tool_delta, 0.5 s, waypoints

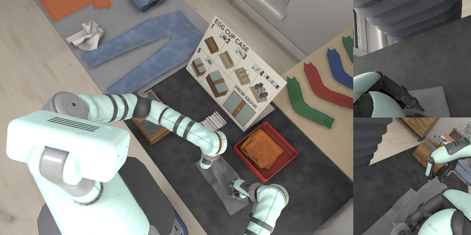R 214 1124 229, -6 99 -9, -63 4 78, 0, tips 16 36 103, 17 49 105, 3 47 104. L 115 1125 371, 22 83 51, 28 -56 78, 0, tips 13 -37 103, 18 -45 104, 3 -46 105. Base. Camera 1228, 0 90 43, 100 0 0

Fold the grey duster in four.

R490509460507506495500t499513495i500489496m500497498 L497537478505504501500t502488494i499508497m500504498 B500500500
